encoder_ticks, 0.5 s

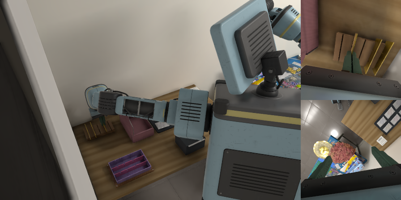R joints 131 1 -76 60 -75 114 -115, 485 10 456, 0 0 -100, 0 100 0, 110. L joints 57 96 -75 65 111 -61 4, 244 767 53, 0 0 -100, -64 77 0, 1. Torso joints 475. Base. Camera -695 190 1075, 74 22 -63, 25 -97 -5
3535,2061,1183,2728,1190,3340,734,110,2691,3138,1192,2790,3314,1358,2097,1,475,0,0,2048

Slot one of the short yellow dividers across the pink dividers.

3537,2060,1184,2727,1190,3341,734,110,2705,3354,1110,3107,3315,1452,2187,0,474,0,0,2048
